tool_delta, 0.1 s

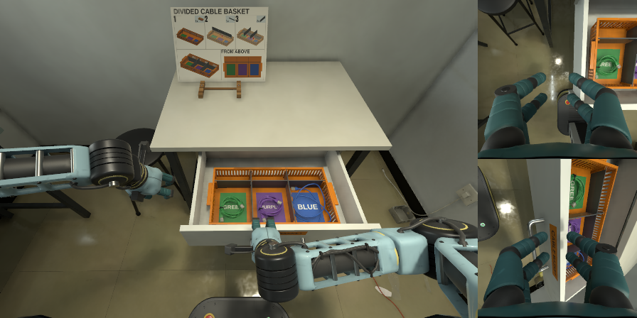R 62 569 185, 0 84 54, 0 -54 84, 27, tips 18 -22 131, 19 21 131, -19 21 131, -19 -21 131. L -222 506 291, 1 95 31, 100 -1 -1, 32, tips 19 24 131, 19 -24 131, -19 -24 131, -19 24 131. Base. Head 0 52. Camera 1326, 0 79 62, 100 0 0

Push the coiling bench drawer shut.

R483463511500500500499t500500500i500500500m500500500r500500500 L500500500500500500501i500500500m500500500 B500500500 E500500
